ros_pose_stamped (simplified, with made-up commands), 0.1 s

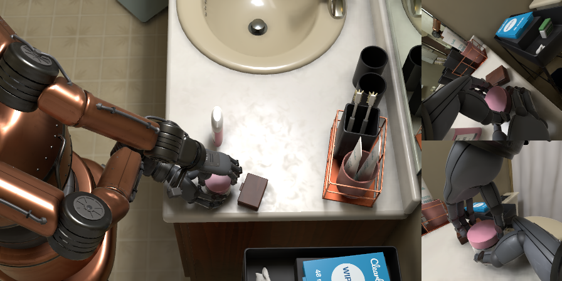R 557 -117 23, 85 23 -47, 26 -96 1, 52, tips 13 8 104, 20 72 105, 5 73 105, -8 36 47. L 559 -119 52, -1 1 -100, -100 -7 1, 55, tips 14 -7 105, 18 -74 106, 3 -74 105, -10 -74 102. Camera 561 -659 1312, -1 45 -89, 100 -1 -2
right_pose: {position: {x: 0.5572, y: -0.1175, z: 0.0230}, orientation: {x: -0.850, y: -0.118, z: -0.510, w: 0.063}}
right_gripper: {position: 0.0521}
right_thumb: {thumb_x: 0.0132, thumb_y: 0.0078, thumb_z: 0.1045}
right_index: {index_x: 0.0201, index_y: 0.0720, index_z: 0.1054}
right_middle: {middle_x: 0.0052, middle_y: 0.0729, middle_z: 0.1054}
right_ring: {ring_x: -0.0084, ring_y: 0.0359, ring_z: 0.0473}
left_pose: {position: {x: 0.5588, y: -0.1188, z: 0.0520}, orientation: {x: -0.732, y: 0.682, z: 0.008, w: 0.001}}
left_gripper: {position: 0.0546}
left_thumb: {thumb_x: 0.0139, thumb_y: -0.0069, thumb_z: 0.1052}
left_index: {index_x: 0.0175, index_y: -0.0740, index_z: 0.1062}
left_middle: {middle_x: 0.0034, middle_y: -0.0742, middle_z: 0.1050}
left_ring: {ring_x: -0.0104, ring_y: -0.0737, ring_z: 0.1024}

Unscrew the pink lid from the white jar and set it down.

right_pose: {position: {x: 0.5569, y: -0.1184, z: 0.0233}, orientation: {x: -0.850, y: -0.117, z: -0.510, w: 0.062}}
right_gripper: {position: 0.0367}
right_thumb: {thumb_x: 0.0183, thumb_y: 0.0569, thumb_z: 0.0854}
right_index: {index_x: 0.0180, index_y: 0.0460, index_z: 0.1005}
right_middle: {middle_x: 0.0047, middle_y: 0.0482, middle_z: 0.0991}
right_ring: {ring_x: -0.0084, ring_y: 0.0354, ring_z: 0.0476}
left_pose: {position: {x: 0.5609, y: -0.1216, z: 0.0535}, orientation: {x: -0.860, y: 0.511, z: 0.000, w: 0.004}}
left_gripper: {position: 0.0389}
left_thumb: {thumb_x: 0.0159, thumb_y: -0.0519, thumb_z: 0.0912}
left_index: {index_x: 0.0165, index_y: -0.0496, index_z: 0.1032}
left_middle: {middle_x: 0.0033, middle_y: -0.0600, middle_z: 0.1030}
left_ring: {ring_x: -0.0104, ring_y: -0.0736, ring_z: 0.1024}
